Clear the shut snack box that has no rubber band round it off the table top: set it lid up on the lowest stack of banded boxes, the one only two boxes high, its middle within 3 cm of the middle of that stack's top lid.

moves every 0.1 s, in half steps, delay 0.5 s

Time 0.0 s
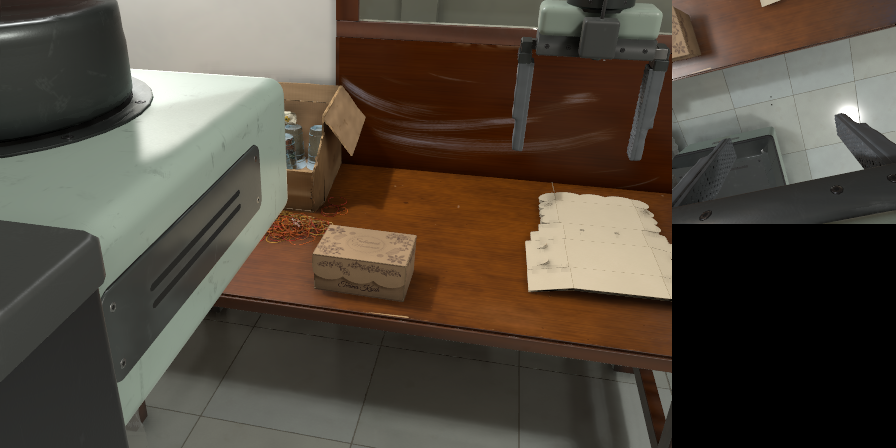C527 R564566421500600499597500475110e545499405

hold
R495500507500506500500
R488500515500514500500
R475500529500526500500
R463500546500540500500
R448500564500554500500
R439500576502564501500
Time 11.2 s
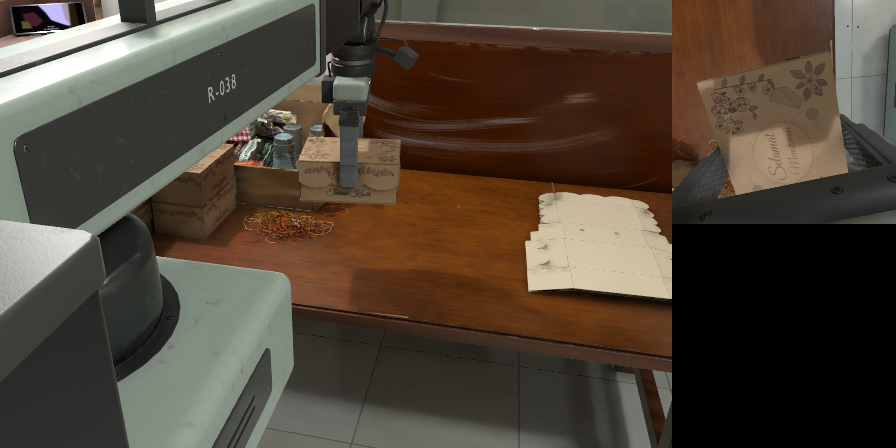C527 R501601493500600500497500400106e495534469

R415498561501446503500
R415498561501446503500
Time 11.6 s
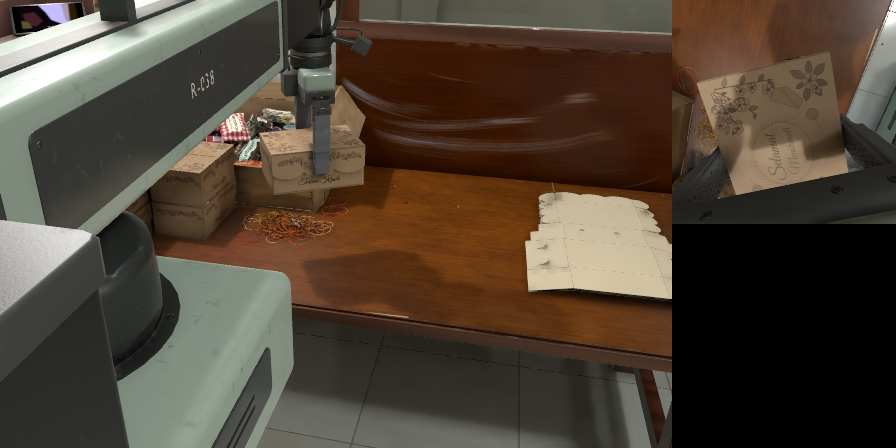C527 R484601506500600499537499407106e481534481

R418500560500448500500
R418498560500450500500
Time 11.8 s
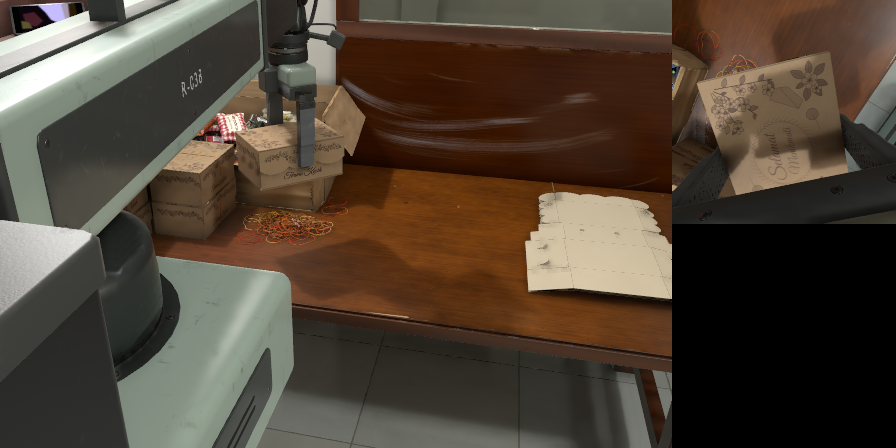C527 R475601512500600499555499417106e473534488

R423500558502458501500
R428500553501466503500
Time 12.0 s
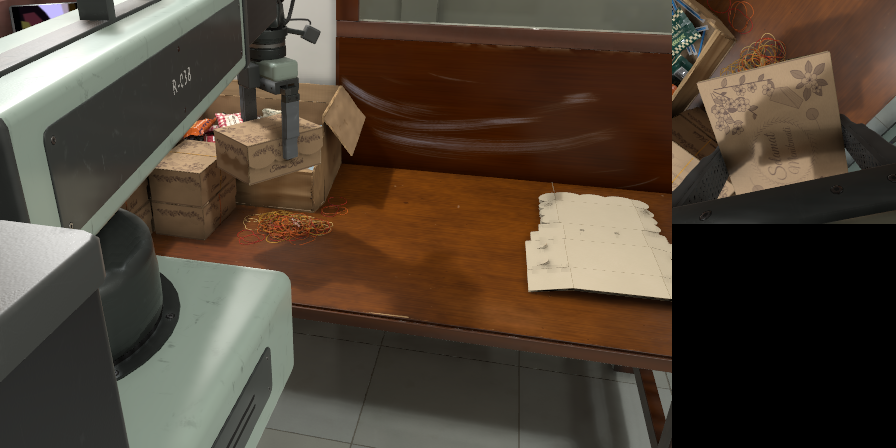C527 R466601519500600500571500430106e465534494

R438500544501476503500
R450498535500484500500
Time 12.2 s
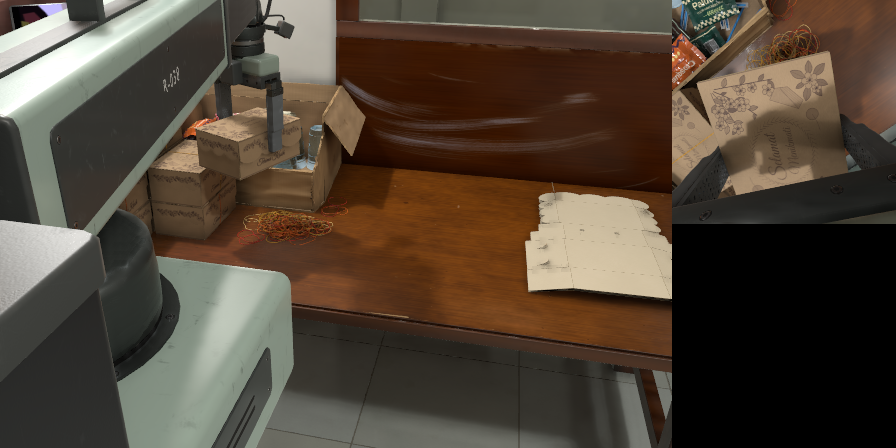C527 R457601526500600499584499445106e457534501

R466498524
R478500515
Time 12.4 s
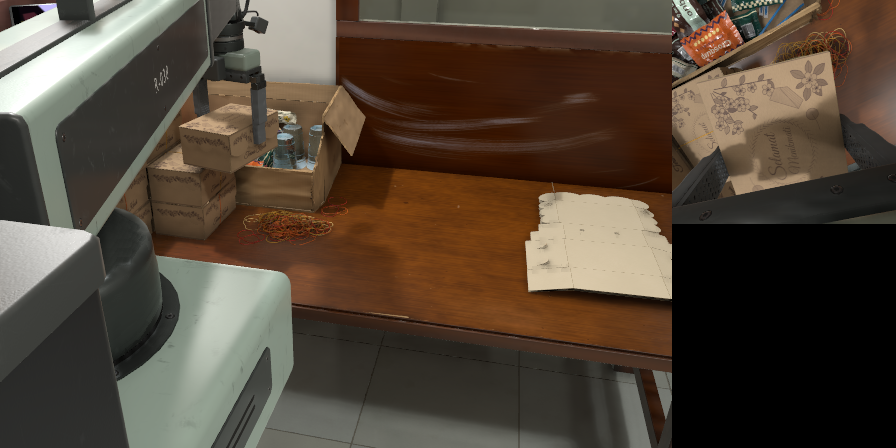C527 R448601532500600499592499460106e450534507

R491500507
hold
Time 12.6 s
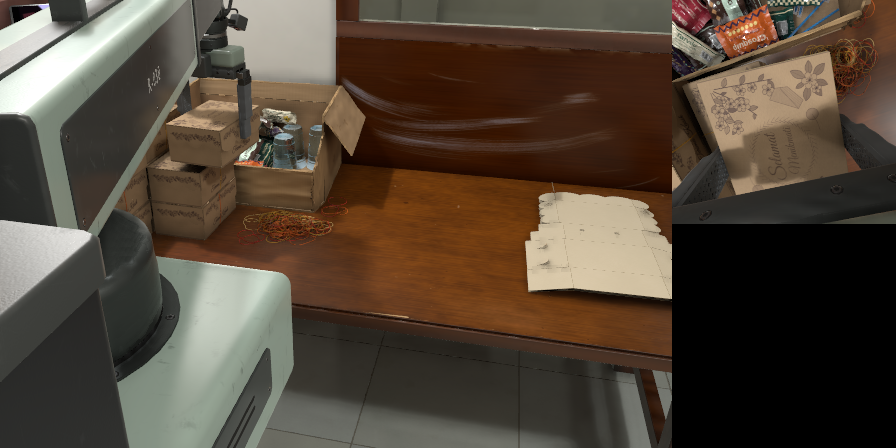C527 R441601537500600499595500469106e444534512

R500498500
hold
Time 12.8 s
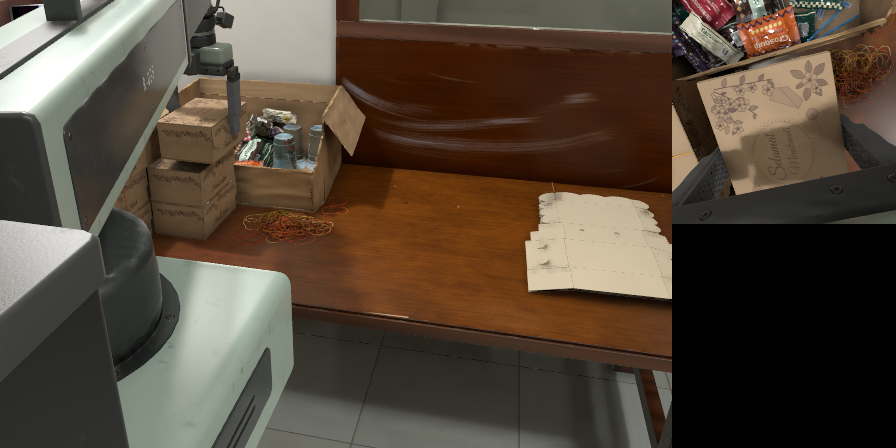C527 R437601540500600499596499472106e440534516

R500500500
R500510500e503510499
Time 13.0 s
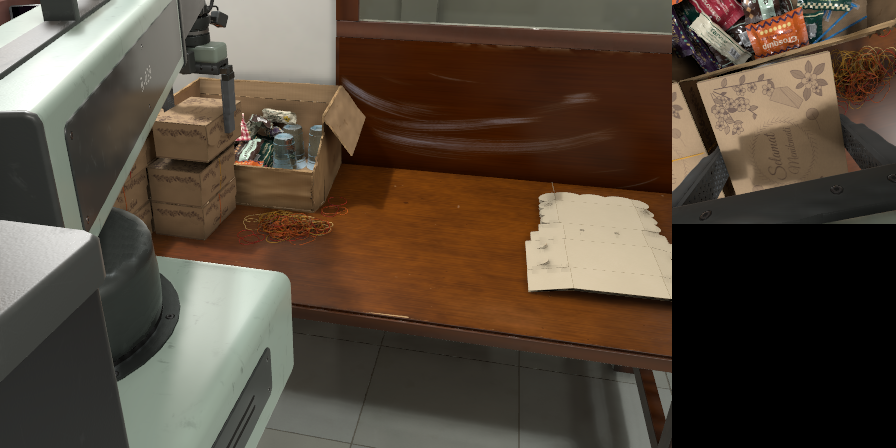C527 R436601541500600499596499472106e439534516

R500520500e503522499
R500528500e503528499
R500520500e503522499
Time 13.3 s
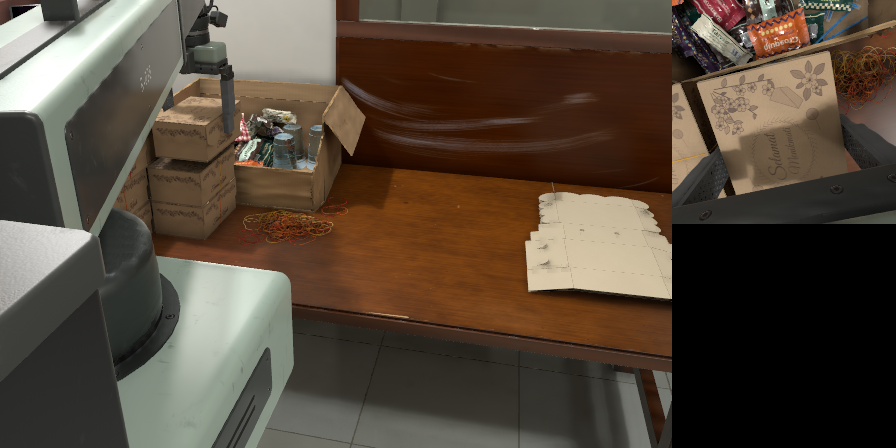C527 R436601541500600499596500472106e439534516

hold
hold
hold
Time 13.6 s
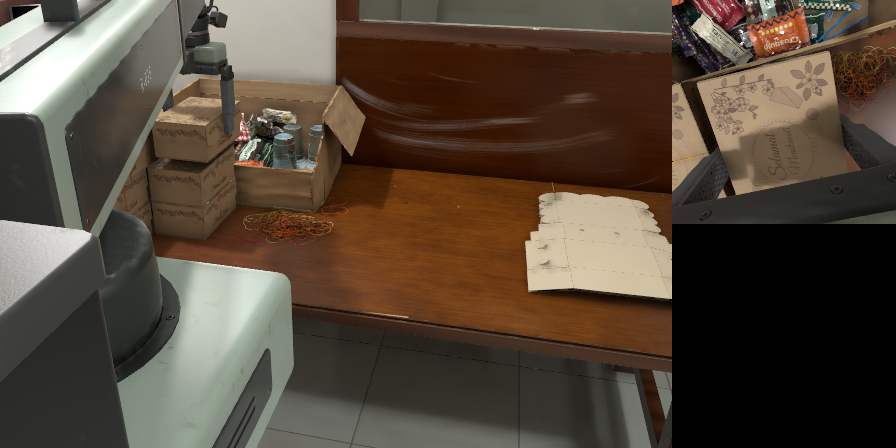C527 R436602541500600499596500472106e439536516

hold
R500500500
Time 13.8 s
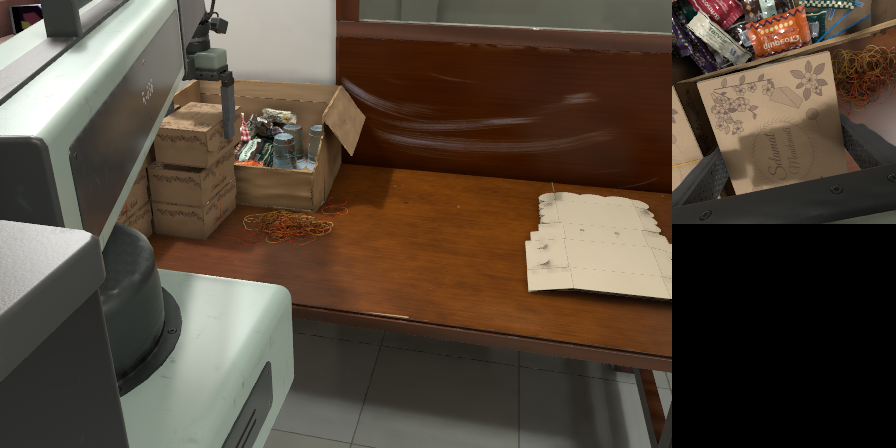C527 R436605541500600499596500472106e439539516

R500500500500500500510
hold
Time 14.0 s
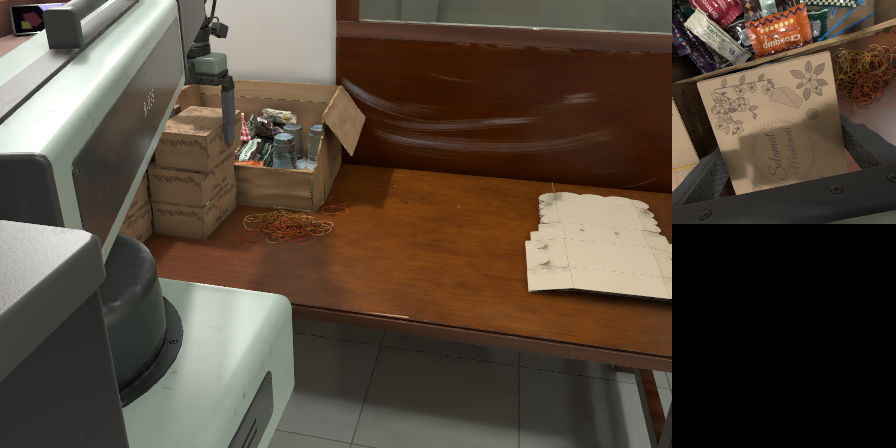C527 R436606541500600499596500472106e439539516

hold
hold
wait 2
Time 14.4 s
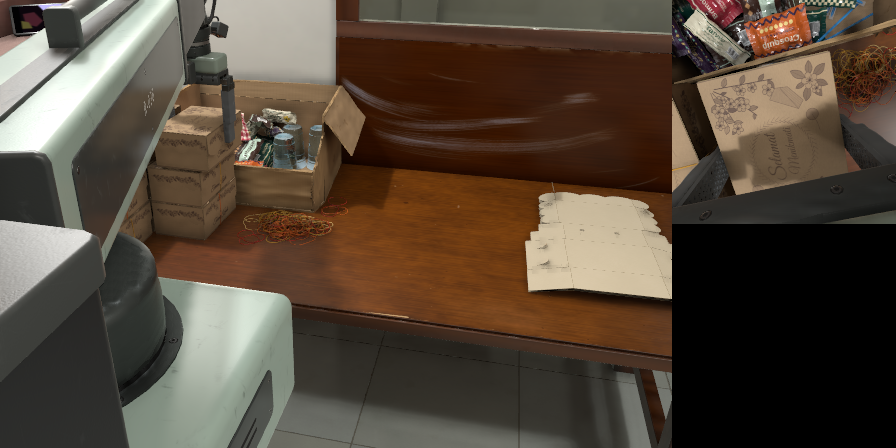C527 R436606541500600499596500472106e439539516

hold
R500496500
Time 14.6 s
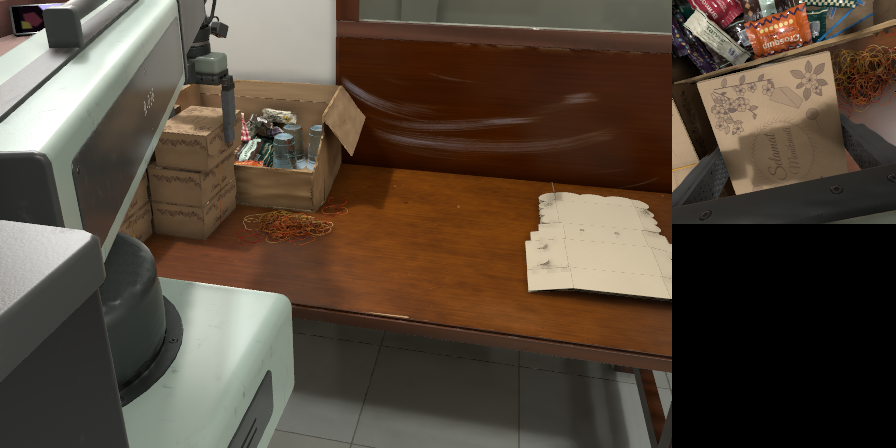C527 R436606541500600499596500472110e439539516

R500486500e501486498
R500470500e501470498
R500454500e501460498
R501442498e501454498
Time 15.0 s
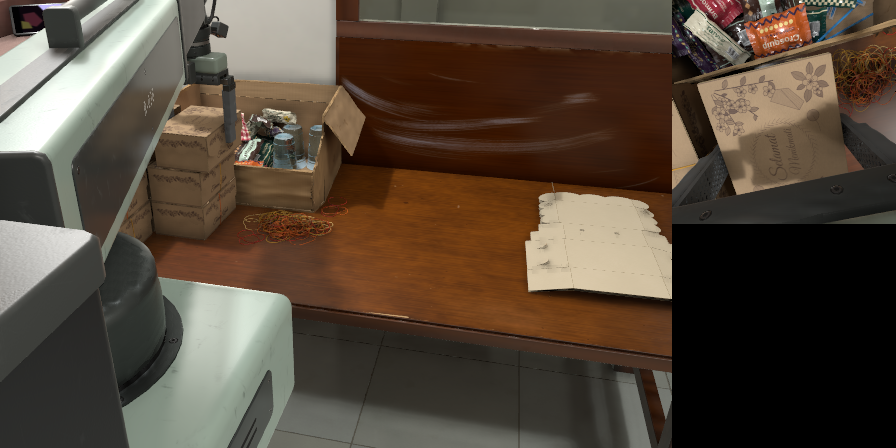C527 R436606541500600499596500472110e439539516

R501440498e501456498
R500442500e503456499
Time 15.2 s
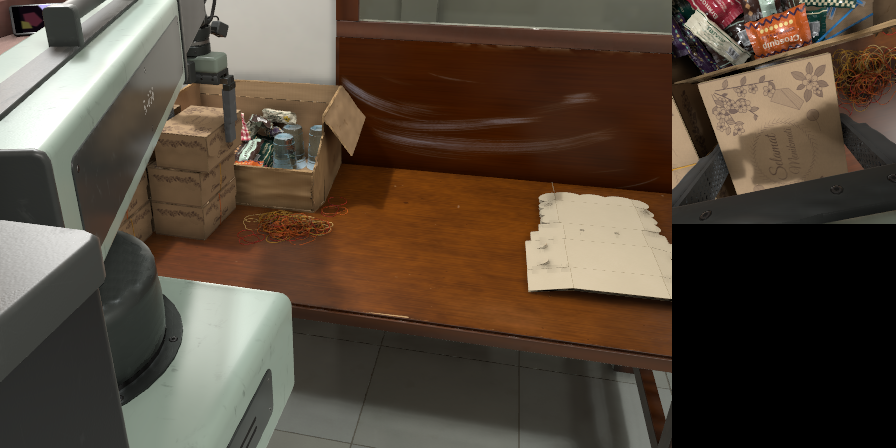C527 R436605541500600499596500472110e439538516

R500442500e502456501
R500442500e501456498
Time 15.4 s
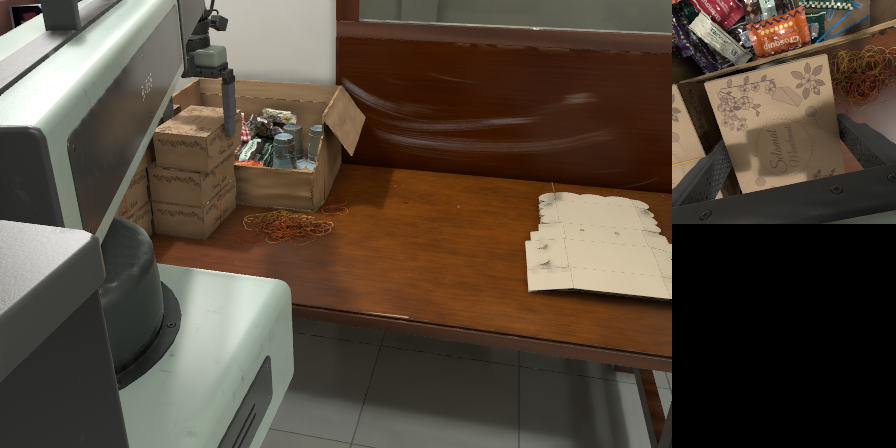C527 R436600541500600499596500472110e439533517

R500444500e501456498
R500452500e500456500
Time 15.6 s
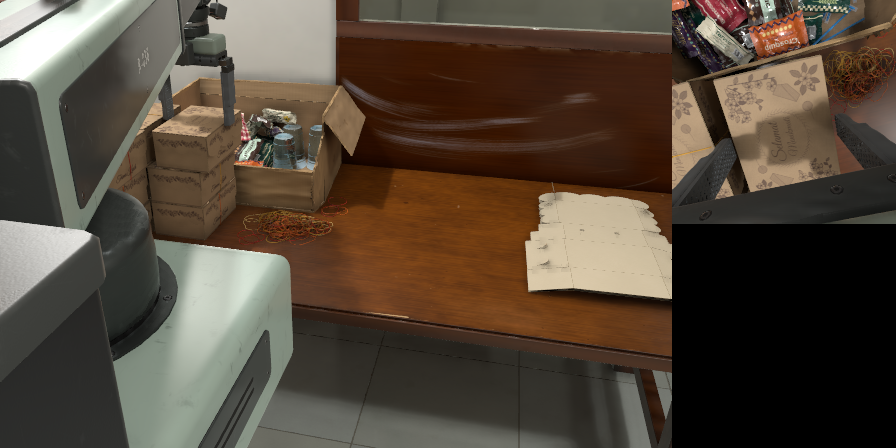C527 R436595541500600499596500472110e439528516

R500466500e501466498
hold
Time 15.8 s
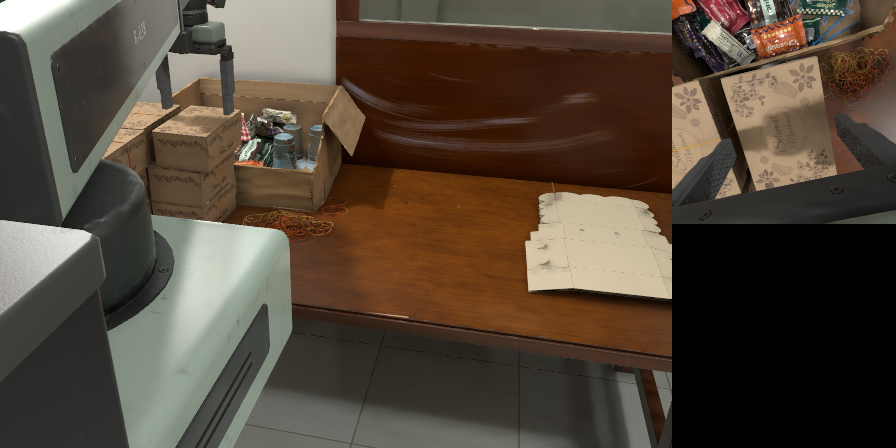C527 R436590541500600499596500472110e439523516

hold
hold
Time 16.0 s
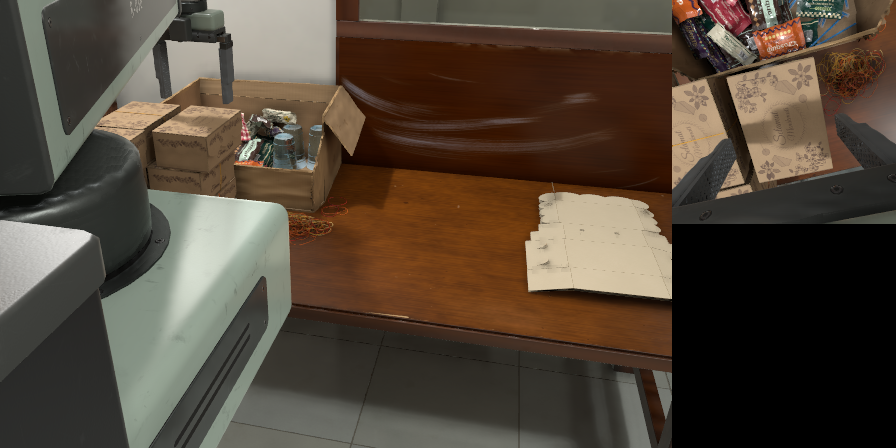C527 R436585541500600499596500472110e439518516

hold
hold
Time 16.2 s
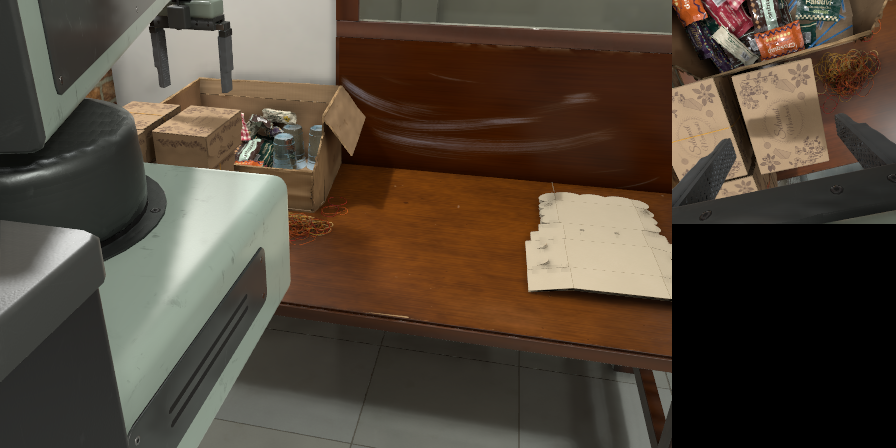C527 R436581541500600499596500472110e439514516

hold
hold
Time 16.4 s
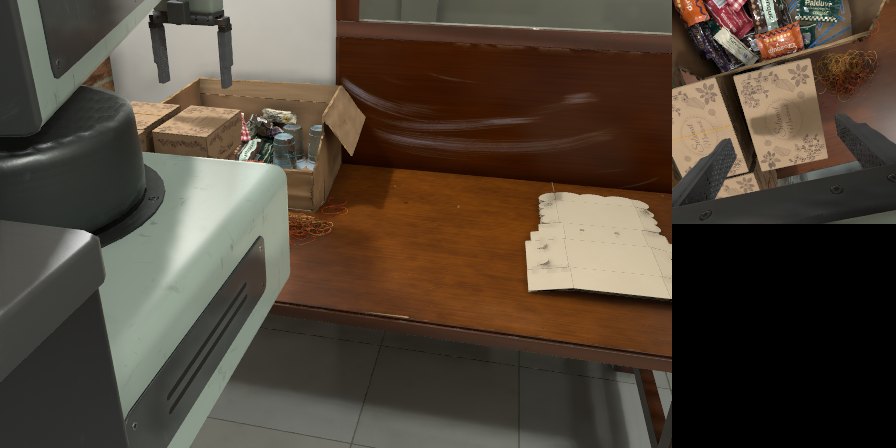C527 R436581541500600499596500472110e439514516

hold
hold
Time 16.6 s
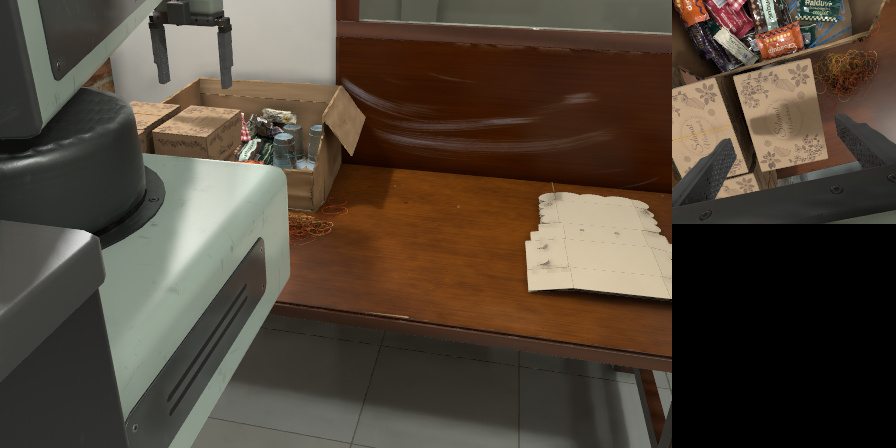C527 R436581541500600499596500472110e439514516

hold
hold
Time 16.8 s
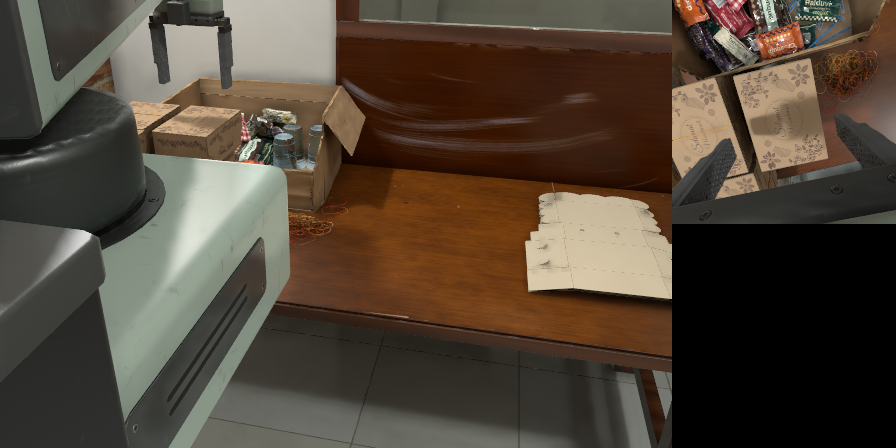C527 R436581541500600499596500472110e439514516

hold
hold
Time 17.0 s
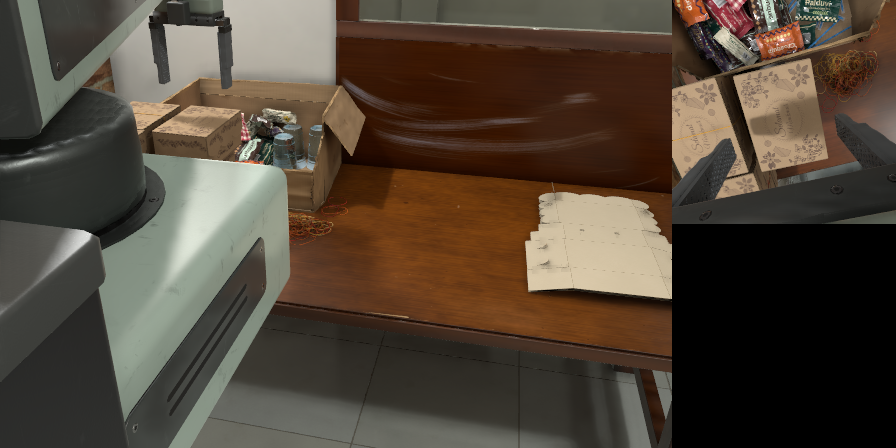C527 R436581541500600499596500472110e439514516

hold
